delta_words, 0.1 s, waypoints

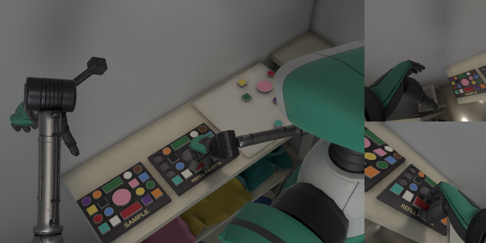R -20 1069 725, -1 100 1, -60 -1 80, 12, tips 15 27 124, 15 64 125, 7 45 63, -10 43 56, -22 42 51. L -294 627 506, 0 100 0, 74 0 -67, 96, tips 15 12 123, 21 -106 124, 4 -106 125, -13 -107 122, -28 -104 102. Base. Camera 1096, -5 77 64, 100 7 0

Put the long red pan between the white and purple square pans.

R tipaway 0 close 12t501500500i500499500m500500500r500499500l500500500 L right 0 tipaway 0 B500500500
